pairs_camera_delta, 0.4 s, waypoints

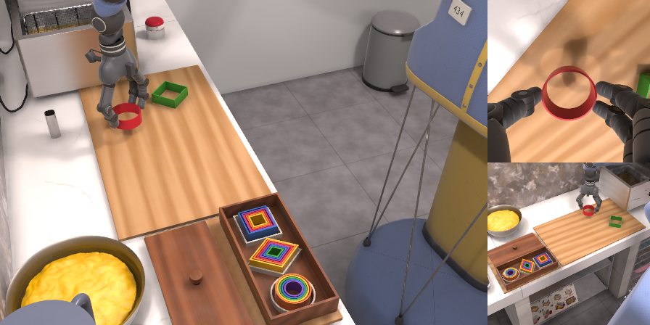R -305 -135 1459, 1 73 68, 47 -60 64, 71, tips 0 -48 177, 15 46 178, -15 45 178. Base. Camera 958, 0 -75 -67

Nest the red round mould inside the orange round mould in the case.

position x=+98 y=+73 z=-109 rotation rx=-0.8 ry=+0.6 rz=-0.7 grip=-14 thumb thumb_x=+0 thumb_y=+4 thumb_z=+0 index index_x=+0 index_y=-4 index_z=+0 middle middle_x=+0 middle_y=-3 middle_z=+0 | base forward=+0 left=+0 turn_left=+0.0
